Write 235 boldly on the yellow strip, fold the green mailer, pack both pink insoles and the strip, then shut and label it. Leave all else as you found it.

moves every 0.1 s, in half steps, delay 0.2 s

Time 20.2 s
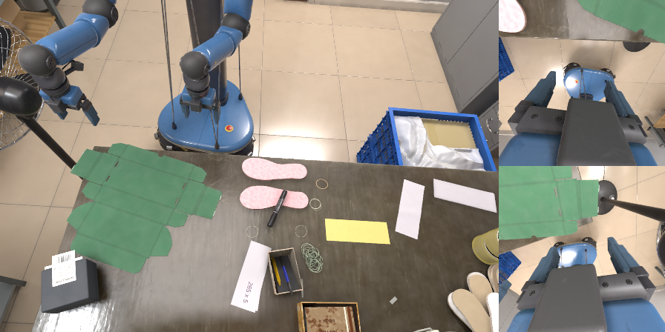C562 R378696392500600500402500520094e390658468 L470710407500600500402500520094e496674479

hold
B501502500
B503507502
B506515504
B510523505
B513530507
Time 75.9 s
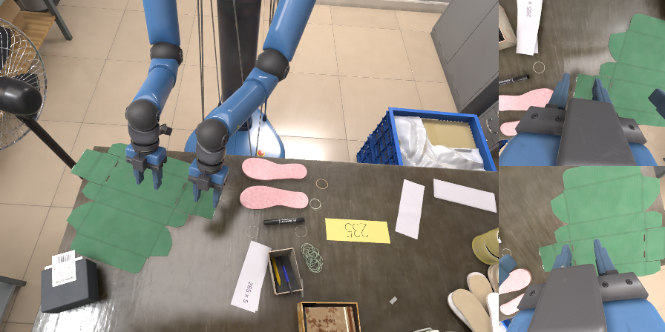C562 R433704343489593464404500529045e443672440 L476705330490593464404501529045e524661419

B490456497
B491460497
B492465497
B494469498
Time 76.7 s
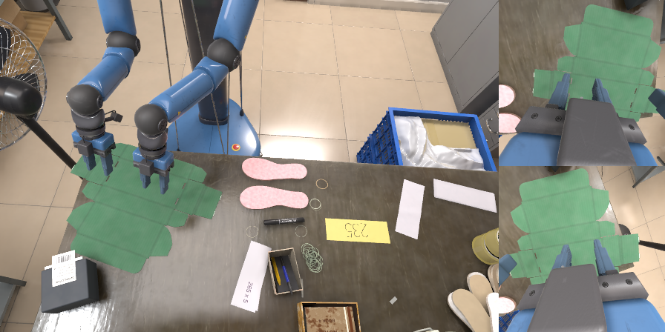C562 R398704352489593464405500531045e407672450 L440705339489593464405501531045e489661428

hold
hold
hold
hold
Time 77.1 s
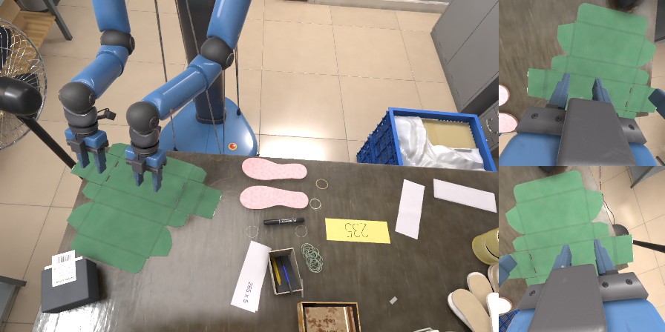C562 R394704354489593464405500531045e402672451 L436704340489593464405501531045e484661429

hold
hold
hold
hold
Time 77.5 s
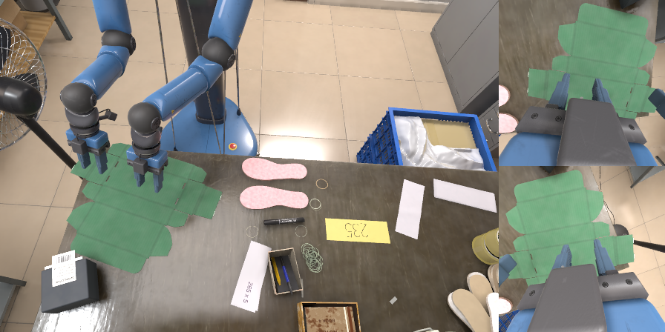C562 R394704353489593464405500531045e403672451 L437705340489593464405500531045e484661429

hold
hold
R500508500e500508500 L500508500e500508500
R499524502e500524500 L499524502e500524500
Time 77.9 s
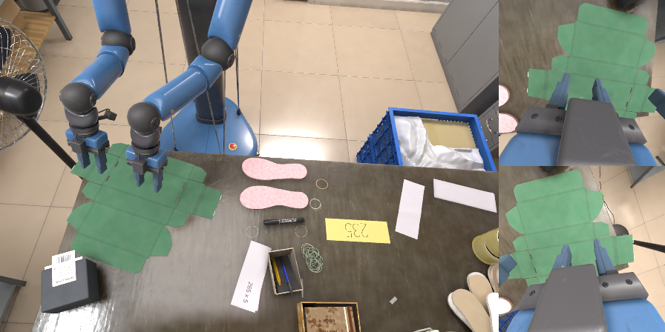C562 R394704353489593464405500531045e403672451 L437705340489593464405500531045e484661429

R499540502e500538500 L500540500e500538500
R500548500e500542503 L500548500e500542500
R501548498e500542503 L500548500e502542501
R502542501e500540500 L500542500e500542500
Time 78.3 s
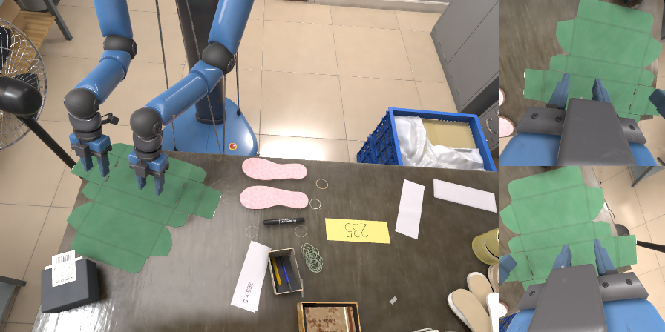C562 R394711354489593464405500531045e403677451 L437711340489593464405501531045e484665429

R502528501e500540497 L502526501e498540499
L500508500
L500500500
hold
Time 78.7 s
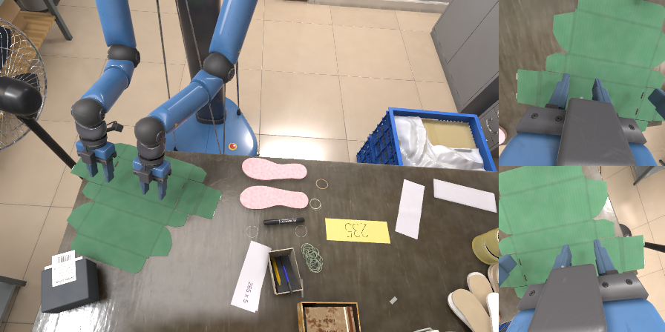C562 R394719354489593464405500531045e403686451 L437719340489593464405501531045e484674429

hold
hold
R500522500 L500522500
R501548498 L502548501
R503568500 L503568500
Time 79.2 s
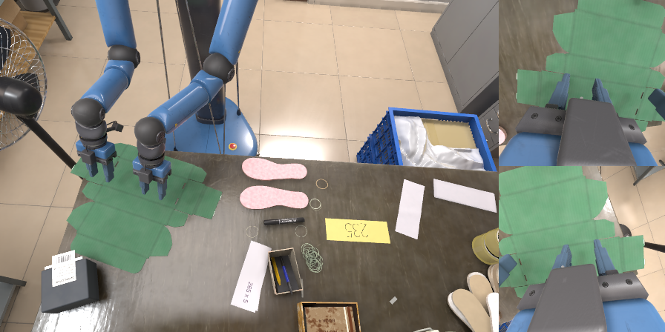C562 R394718353489593464405500531045e403687451 L437719340489593464405500531045e484675429

R506578500 L504576498
R503570500 L503566500
R503552500 L502550501
R502538501500500500500 L500538500
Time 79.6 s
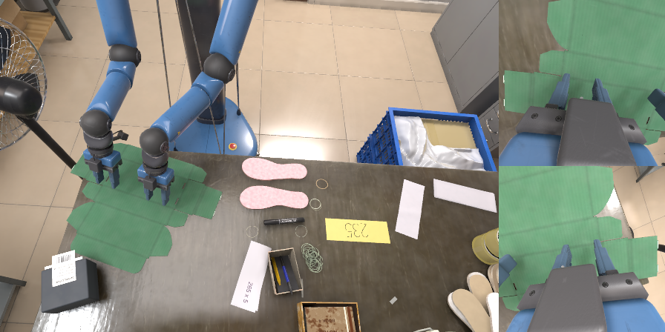C562 R395732353489593464405500531045e403687453 L437733340489593465405501531045e484675429

R502528501 L500528500
R500514500 L500514500
R500512500
hold
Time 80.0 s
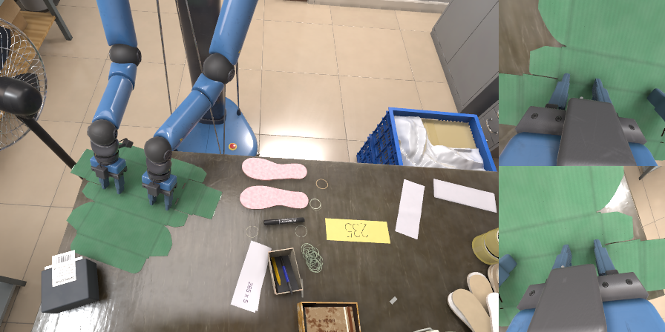C562 R395741353488593464405500531045e403688454 L437741340489593464405500531045e484675428

hold
R505512512503496500500 L509510518503496500500
R513512524501492498500 L517510536502492501500
R519512537503490500500 L523510551501490498500
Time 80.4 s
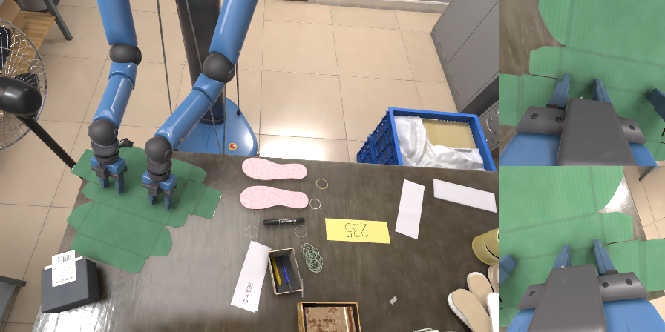C562 R395741353488592464405500531045e403687454 L437741340488592464405500531045e484675428

R522512542503490500500 L527510557501488498500
R523512544503490500500 L527510557503488500500
R522512542503488500500 L527510557503490500500
R522512542503488500500 L526510556503490500500
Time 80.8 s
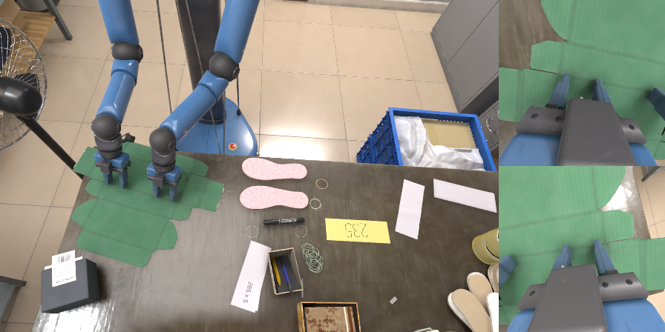C562 R398741359491592463403500525045e403689460 L441741348491592463403500524045e488681438

R522512542503488500500 L526510556503488500500
R523512544503488500500 L526510559503488500500
R523512544503488500500 L526510559504488498500
R525512542503488500500 L526510559503488500500
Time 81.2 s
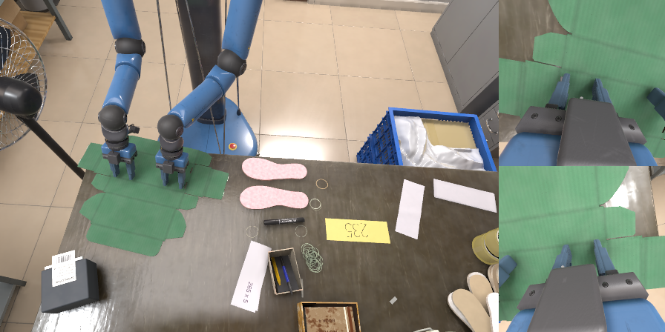C562 R403741366494592462401500517045e404691468 L446741359493592462401500517045e494686449

R523512541503488500500 L526510556503490500500
R520512538503490500500 L523510551503492500500
R517512533504492498500 L519510540503492500500
R510512519 L512510526
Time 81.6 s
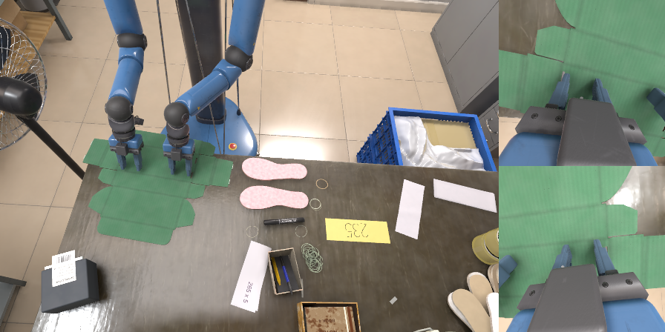C562 R408741374497592461400500508045e403691477 L451741371497592462400500509045e500689458

R505512510
hold
hold
R503512505503496500500 L504510508503496500500
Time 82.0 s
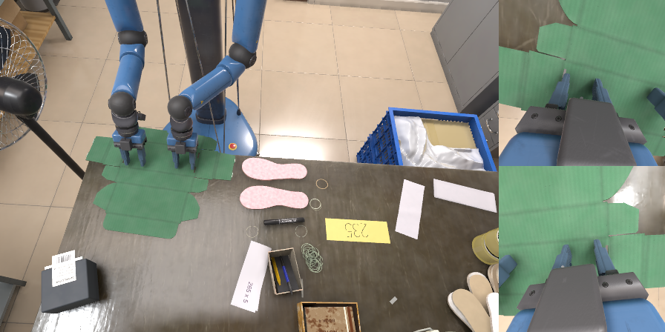C562 R410741378498592461400500505045e403691480 L454741376498592461400500505045e503690463

R506512505503494500500 L507510514503492500500
R506512505503492500500 L506510518503490500500
R506512505503490500500 L507510519503490500500
R505512504503490500500 L506510518503492500500
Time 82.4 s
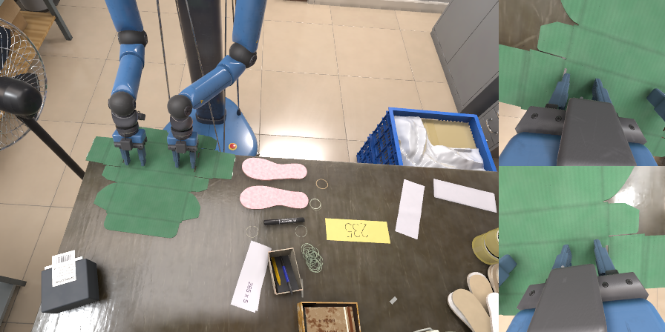C562 R410741378499592461400500502045e403691480 L454741377499592461400500502045e503690463

R505512504503492500500 L505510515503494500500
hold
hold
L502510504503498500500
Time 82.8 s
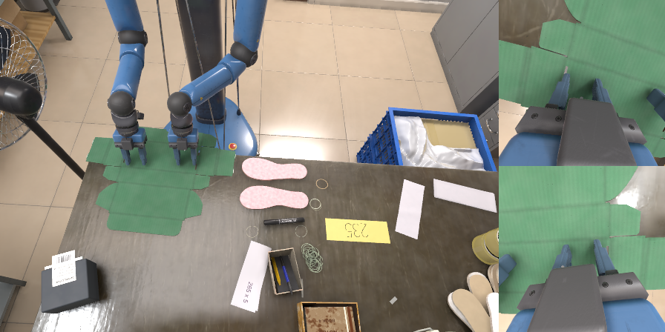C562 R411741379501592461400500497045e403691480 L455741380501592461400500497045e504691465

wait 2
R503490503503498500525 L502488504503500500460
R503468503 L503462503504500501460
R504446511496488507500 L508438491506502508460
R504442529493476515500 L516434482509504518500
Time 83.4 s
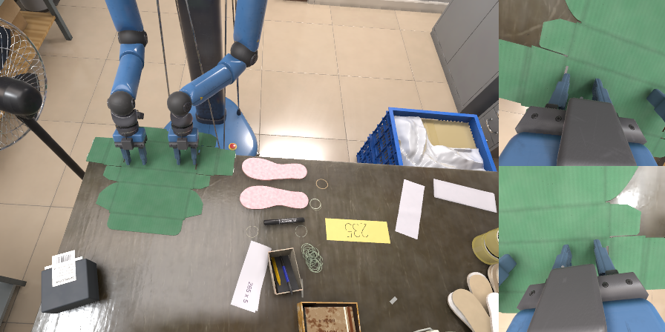C562 R411740379501593463400500496045e403692481 L455740381502592462400500497045e504691465

R506460545491464523500 L526466470514508530470
R506484552488456529500 L536502457520512538500
R509498555488452529500 L541516451521514544500
R509500555488452529500 L540516450519514545500
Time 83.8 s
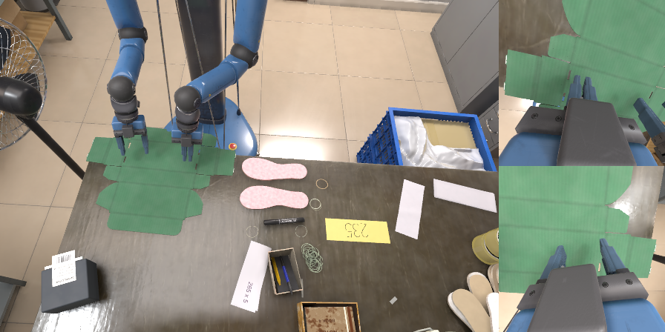C562 R412730385498591458403489480070e402691487 L458729376487594469401487500001e504691463

R507498556485452530500 L540514450521514544500
R507498556485452530500 L541512451521514544500
R509498555487452531500 L543510453519514545500
R509498555488452529500 L542510454519514542500
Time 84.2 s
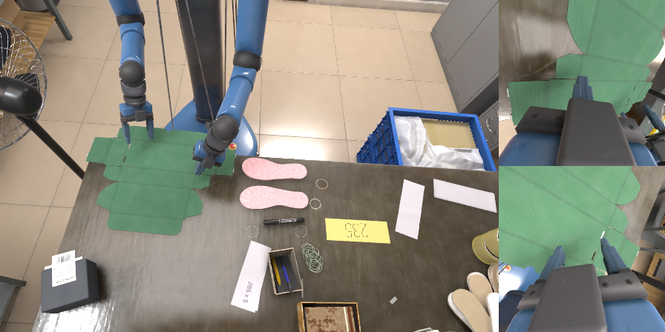C562 R413729397495585448421465449070e397688505 L467733365454588487411454505000e507689452

R509498555487454528500 L538508459517512538500
R511498552487456528500 L531506463515510531500
R516506545485456527500 L525506474512508523500
R523518535480458527500 L517504483509506518500
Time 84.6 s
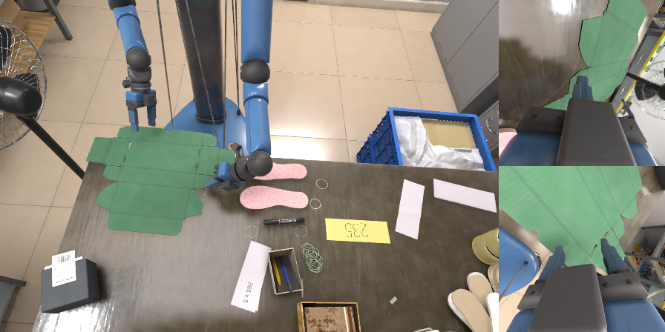C562 R415728409497579438454444431070e387681520 L476735355427569505432427505000e514681431

R532538514470462527500 L509502492
R545552494462466523500 L503500497502500501500
R541544482463478516500 L500502500
R528524479468490507500
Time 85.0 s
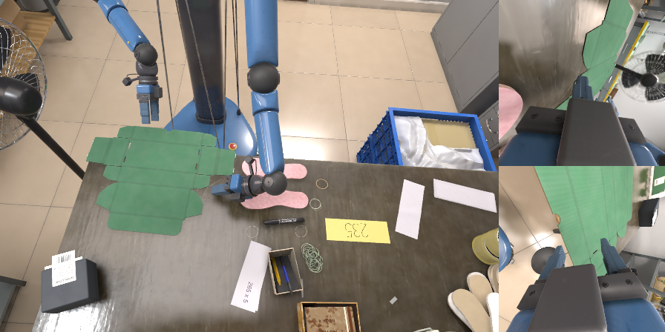C562 R420733416502567426491426433070e371675521 L480735351419557512443418503000e518671417

R519512477470496501500
R515512476472498499500
R516512469464498499500
R520512462453500497500
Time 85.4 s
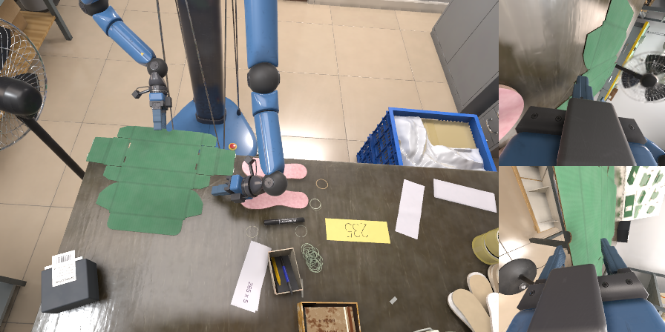C562 R427740412507547412503411454070e367679509 L480736351419557513443418503000e518671416

R522510461454500495500
R522506461461498496500
R520502464471500497500
R519498472480500499500
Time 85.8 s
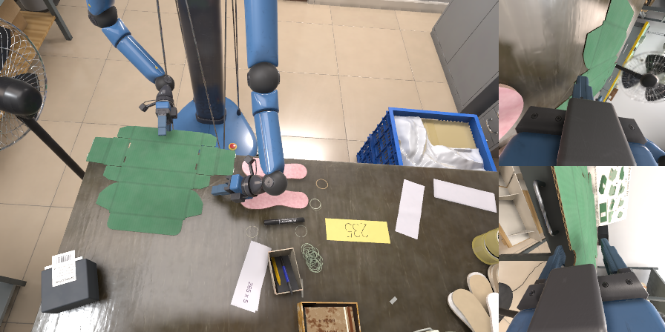C562 R432742404508517402501401483070e376685501 L480736351419557512443418503000e518671417

R513498482487500500500
R504500493496500499500
hold
hold
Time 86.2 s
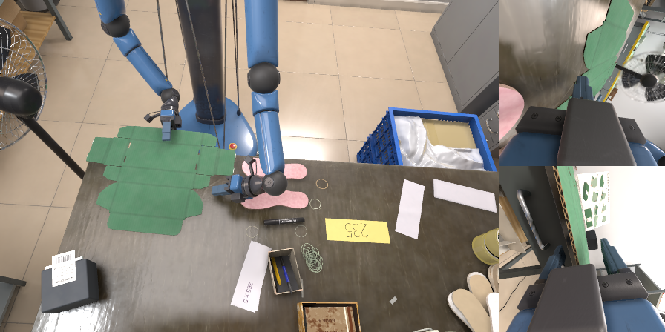C562 R435743398508500400500400500070e386689495 L480736351419557513443418503000e518671417

R499500502500500500460
R500500500500500500460
R500500500500500500460
R500498500500500500460
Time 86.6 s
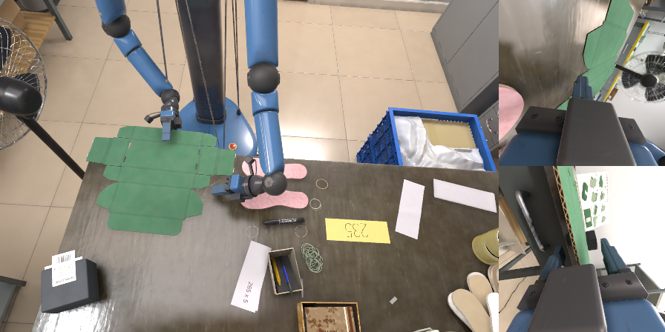C562 R435743398508500400500400500070e386689495 L480736351419557513443418503000e518671416

R500498500500500500460
R500500500500500500462
hold
hold
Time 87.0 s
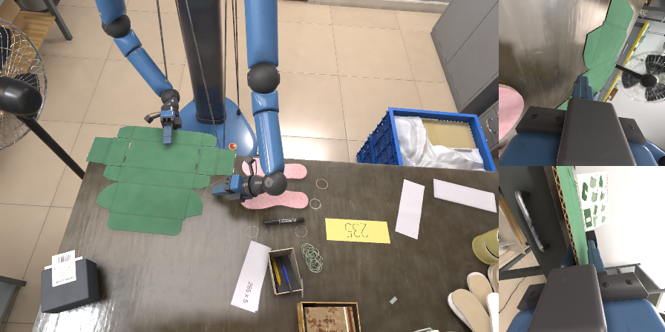C562 R435743398508500400500400500017e386689495 L480736351419557513443418503000e518671416

hold
hold
R499500502494498500500
R497502500489496501500
R497504500480494502500
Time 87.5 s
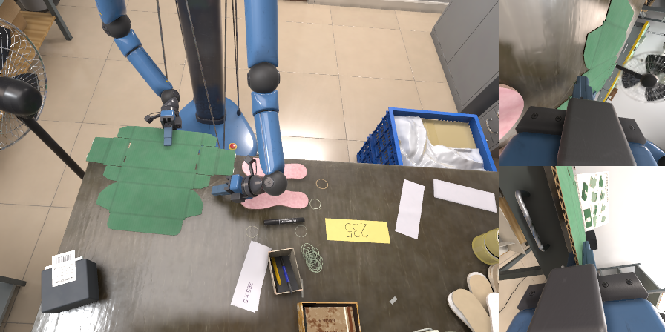C562 R435743398509499400500400501007e386689495 L480736351419557513443418503000e518671416

R497504500476496503500
R500504500475498502500
R500504500475500502500 L497500500
R500504497477500502500 L483498501
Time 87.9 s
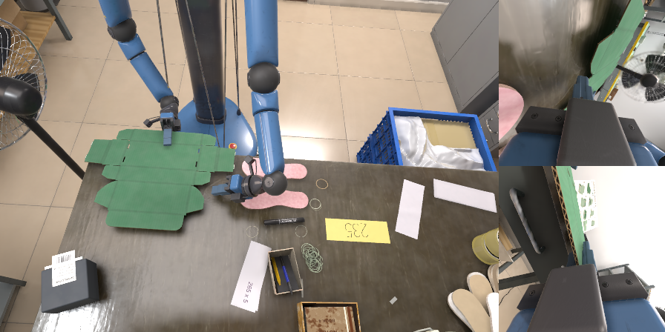C562 R435743398512483402501401517007e392690492 L480736351419557512443418503000e518671416

R500504497483500501500 L465496504
R501502498489500501500 L448494506
R500500497494500500500 L434492507
L430492506
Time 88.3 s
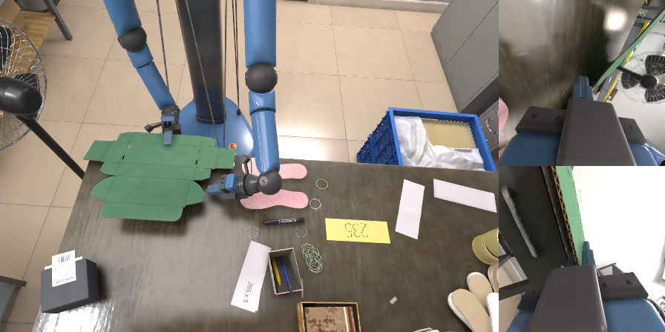C562 R435744398513468406501405533007e402691481 L475735351419557512443418503000e517672418

R500500500 L434492507
R507500501503496503500 L457490508500500503500
R508500499509494502500 L484488507502500507500
R508498499514494502500 L497490503501500511500
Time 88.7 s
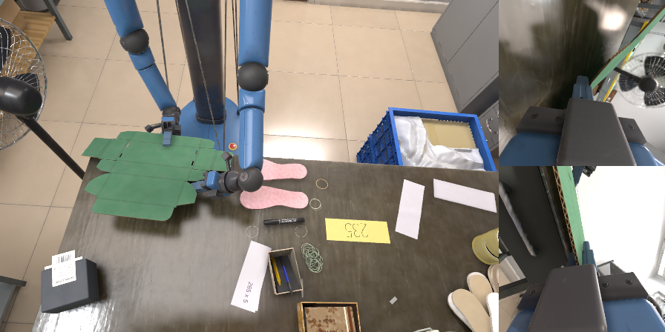C562 R434744398509467406502406534007e405691478 L461733352419557512443418503000e510675421

R507496501517494501500 L500492503500500513500
R504498501517494501500 L502492504500502516500
R504498501519494503500 L503490505501502517500
R504498501520496501500 L504488508502500520500
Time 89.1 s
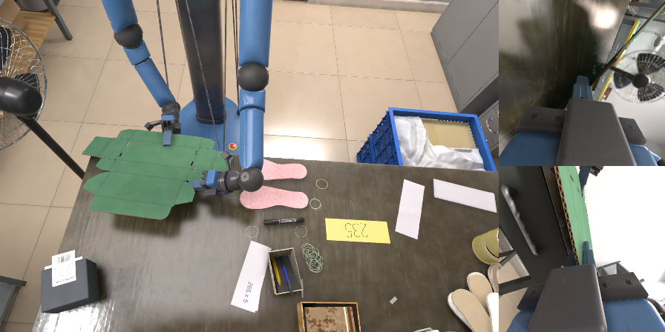C562 R434744398510476403500403524007e398691485 L461731353415551512449414502000e511675421

R504498501520498501500 L504486511500500521500
R503500500519498503500 L504484520500500521500
R501502498519498503500 L505480525500500518500
R500502497517500501500 L501480533501502511500
